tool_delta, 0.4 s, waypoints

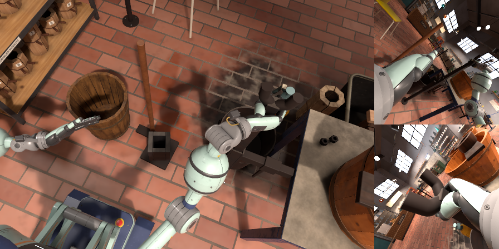R 301 663 380, 37 8 92, 92 7 -38, 10, tips 7 34 121, 17 61 122, 4 58 122, -13 62 121. L -306 920 312, 89 0 -45, -45 -3 -89, 28, tips 55 -104 75, 26 -140 101, 5 -154 102, -18 -145 97. Camera 1719, 6 92 39, 100 -7 0

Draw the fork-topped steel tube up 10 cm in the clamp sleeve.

R504499490501497494494t501498500i501502500m500502500r500502500 L501503499499500500501t500500500i501498497m500500500r500500500
